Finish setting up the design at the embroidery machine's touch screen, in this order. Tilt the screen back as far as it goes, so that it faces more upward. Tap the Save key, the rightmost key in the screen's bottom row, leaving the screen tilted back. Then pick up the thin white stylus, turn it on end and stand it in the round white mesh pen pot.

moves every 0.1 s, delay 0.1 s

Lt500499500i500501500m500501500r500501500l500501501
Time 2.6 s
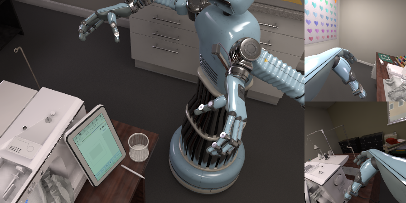C550 R453690487493558419400500509108t516523626i525655627m507655627r489656622l472656603e480696587 L537676373428568484483504598108t516477626i525345627m507345627r489344622l472344603e628682402

L501499500500501499500t500492502i500512500m500512500r500512500l500508503
L502499499499504498500t500490502i500512500l500509503
L505500498497507495500t500490500i500512500m500512500r500512500l500512501
L508501496496511492500t500488500i500512500m500512500r500512500l500511499
L510503495496514490500t500490500i500512500m500512500r500512500l500511499
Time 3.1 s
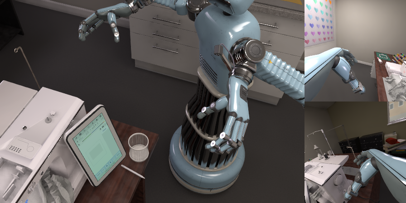C550 R453690487493558419400500509108t516523626i525655627m507655627r489656622l472656603e480697587 L539676373431571488491508599090t516466628i525359627m506359627r489359622l472358607e630684402

L510506496496514490500i500512500m500512500r500512500l500511499
L510510496496514489500t500494499i500512500m500512500r500512500l500512500
L509515497496515489500t500495499i500505500m500510500r500505500l500505500
L508518498495515489500t500490500i500505500m500505500r500505500l500504500
L507521499495515490500t500489500i500504500m500502500r500504500
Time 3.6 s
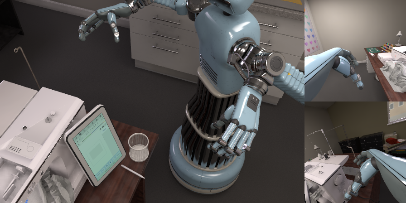C550 R453690487493558419400500509108t516523626i525655627m507655627r489656622l472656603e480697587 L545682371445584500521514597061t516455628i525376627m506378627r489375622l472374606e639693405

L505523500495515490500t500496500i500501500r500503500l500502500e516512510
L504525501495515490500t500498500i500504500m500503500
L502527503495515490500t500495500i500501500m500501500
L500528504496516491500t500495500
L498528505495516491500t500499500
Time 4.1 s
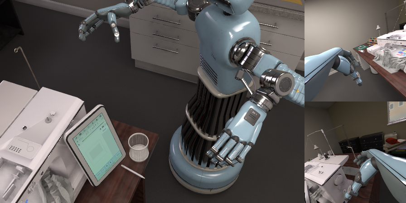C550 R453690487493558419400500509108t516523626i525655627m507655627r489656622l472656603e481696587 L547697372463593505551516585048t516445628i525381627m506380627r489379622l472376606e647700410

L497528506494516492500t500497500i500503500m500501500
L495529508494516492500t500501500i500501500m500499500
L493529509494516492500t500497500i500502500m500501500
L492529510494516493500t500499500i500498500m500499500
L491528512494516494500e503501503
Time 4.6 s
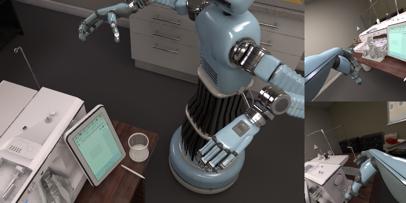C550 R453690487493558419400500509108t516523626i525655627m507655627r489656622l472656603e481696587 L545713376480598503576514563045t516443628i525382627m506380627r489379622l472376606e650706413

L490527513493516494500e503500502
L489527513492516495500
L487526514492517496500
L486526515492517496500
L485525515492516496500
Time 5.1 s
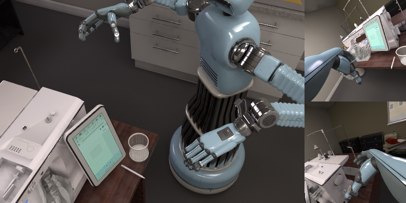C550 R453690487493558419400500509108t516523626i525655627m507655627r489656622l472656603e480697587 L539728382489599493593512534046t516442628i525380627m506380627r489379622l472376606e650707413

L485523516491516497500
L484522517491516498500
L483522518491516498500
L481521519490516499500
L481520520489515500500e488490491
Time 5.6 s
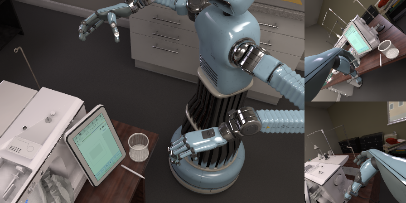C550 R453690487493558419400500509108t516523626i525655627m507655627r489656622l472656603e480697587 L530741391491597479600510502046t516442628i525380627m506380627r489379622l472376606e646706409

L480518520489515500500
L479517521489515500500
L478516521488515501500
L478515522488514501500
L476513523488513502500
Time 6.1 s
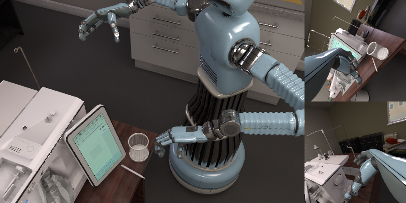C550 R453690487493558419400500509108t516523626i525655627m507655627r489656622l472656603e480697586 L518751401482591461596506471046t516442628i525380627m506380627r489379622l472376606e636700403

L475512524487513502500
L477510522487512502500
L480507518488510502500e474503489
L482505516489508502500e481524490
Re500501500 L479505518488509503500e481542491
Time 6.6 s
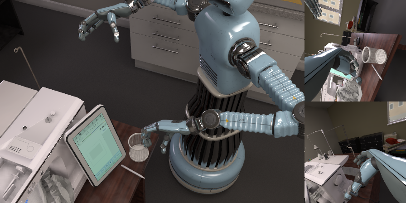C550 R453690487493558419400500509108t516523626i525655627m507655627r489656622l472656603e480697587 L505756411470579446587499451046t516442628i525380627m506380627r489379622l472376606e620695396

L476506522486510503500e474547493
L474504523484509502500e469542494
L475501522483508502500e466537497
L478499521483507501500
L480498519483505501500
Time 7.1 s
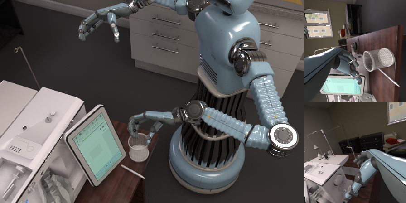C550 R453690487493558419400500509108t516523626i525655627m507655627r489656622l472656603e480697586 L491757422458559431578485440046t516442628i525380627m506380627r489379622l472376606e605718392

L481497516483504500500
L483496514483503499500
L488496510486502499500
L493497507491501500500
L497498503496501500500
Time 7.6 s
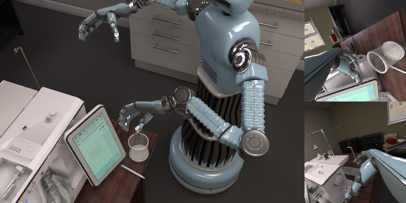C550 R453690487493558419400500509108t516523626i525655627m507655627r489656622l472656603e480697586 L482755429454537419575466442046t516442628i525380627m506379627r489379622l472376606e585728394

hold
L501500500500500500500
hold
L500500500t500498499i500504500m500504500r500504500l500504500
L497501494t500490498i500512500m500512500r500512500l500512500
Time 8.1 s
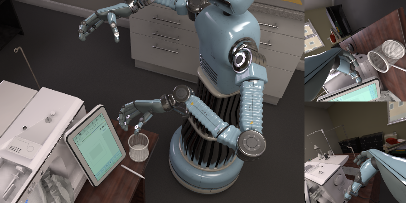C550 R453690487493558419400500509108t516523626i525655627m507655627r489656622l472656603e480697587 L482754429454535419574465443046t516442628i525380627m506380627r489379622l472376606e583729394

L493503487t500489500
L487506478t500494501i500505500m500505500r500505500l500505500
L482508469t500496502i500502500m500502500r500502500l500502500
L481510467t499501501
L483510469t500499500
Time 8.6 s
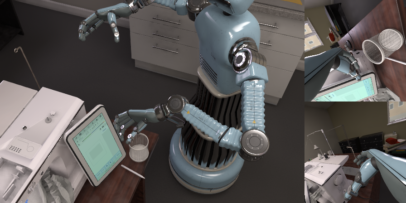C550 R453690487493558419400500509108t516523626i525655627m507655627r489656622l472656603e480697587 L475757418454535418574465443023t516430629i525391627m506391627r489390622l472387606e585727393

L488508475r500501500
L493505481499500499500
L500501486497500497500
L507496489495500494500
L511492489494500492500m500501500
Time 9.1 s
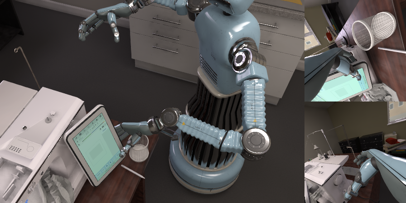C550 R453690487493558419400500509108t516523626i525655627m507655627r489656622l472656603e480697587 L471760407454535418573461443023t516430628i525390628m506390627r489391623l472388606e585724392

L513489487492499491500
L513489487492499491500i499504499m500503499
L511490489493499492500i499505499
R501499500 L508492491495499494500m500504499
L505494494i500505500m500504500
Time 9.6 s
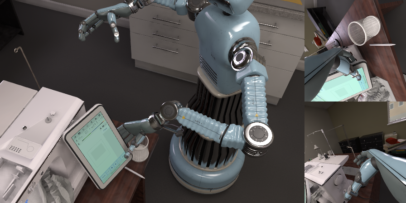C550 R453690487493558419400501509108t516523626i525655627m507655627r489656622l472656603e480697586 L477755403460531414565443449024t516430628i525390627m506390627r489390623l472388606e584714390

L503497496499499499500i500505500r500501500
Li500505500
R501500501 L501499498m500503500r499501500
hold
Lt500499500i500503500m500502500r500504500l500504500
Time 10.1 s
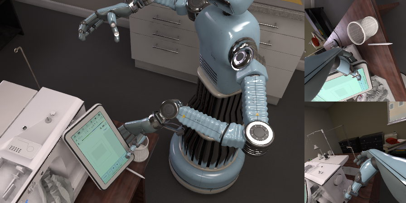C550 R453690487493558419400500509108t516523626i525655627m507655627r489656622l472656603e480697587 L478755402460531414564442450021t516430628i525392627m507392627r488391623l472388606e584713390

Lt500496498i500501500m500501500r501505500l500505500
L501500498m500500499r501500500l500505500
L501500498500500501500t500497499i499500500m500500499l500505500
L501500498t500493499m500501500l500505500
L500500499501500501500m500500501l501500500
L500501500
